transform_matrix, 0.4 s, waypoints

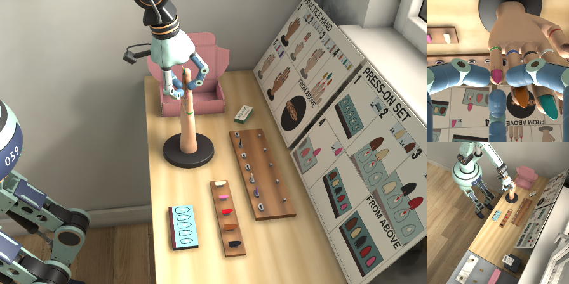R 461 64 211, 20 9 -98, 27 95 14, 18, tips 0 -17 133, 15 9 133, -15 8 132. Camera 586 -786 747, -5 78 -62, 100 8 2
matrix: -0.941 0.270 0.202 0.461 0.292 0.952 0.087 0.064 -0.169 0.141 -0.975 0.211; gripper: 0.018; thumb: 0.000 -0.017 0.133; index: 0.015 0.009 0.133; middle: -0.015 0.008 0.132

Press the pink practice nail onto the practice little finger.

matrix: -0.942 0.271 0.201 0.453 0.292 0.952 0.087 0.062 -0.168 0.141 -0.976 0.207; gripper: 0.019; middle: -0.015 0.009 0.133
